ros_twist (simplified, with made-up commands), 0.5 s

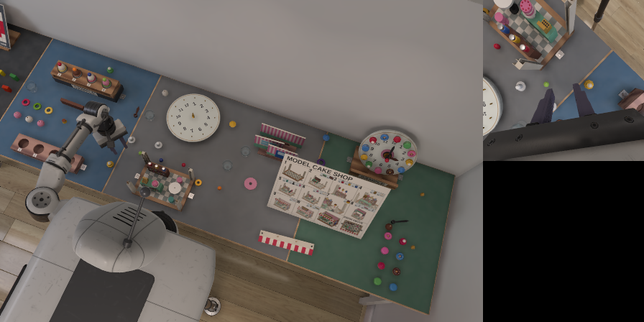R 533 330 132, -14 -21 -97, -82 57 0, 35. Base. Camera 99 -279 1643, 34 9 -94, 34 -94 3

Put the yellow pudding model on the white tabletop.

twist: {linear: {x: 0.000, y: 0.000, z: 0.000}, angular: {x: 0.00, y: 0.00, z: 0.00}}
gripper: {position: 0.035}
cmd_vel: {linear: {x: 0.000, y: 0.149}, angular: {z: 0.000}}
